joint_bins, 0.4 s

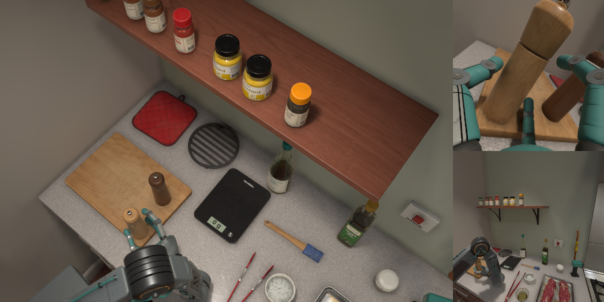R joints 26 44 127 25 123 -124, 417 81 1012, 4 99 9, 100 -4 0, 83, tips 0 -47 147, 44 26 147, -44 26 147. Torso joints 471. Camera 291 -429 2341, 32 33 -89, 71 -70 -1

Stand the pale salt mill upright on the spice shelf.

128 128 128 128 128 128 137 128 128 128 127 127 128 129 127 128 128
